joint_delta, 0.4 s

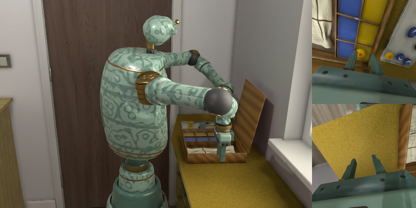R joints 108 50 -124 128 -122 77 -124, 369 -215 137, 0 1 -100, 0 100 1, 46. L joints 99 40 -120 97 -112 71 -142, 484 228 84, 0 0 -100, -1 100 0, 38. Torso joints 323. Base. Camera 55 -1457 808, 3 94 -33, 100 -3 0

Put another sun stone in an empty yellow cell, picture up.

L544663443668427498512510 B500500500
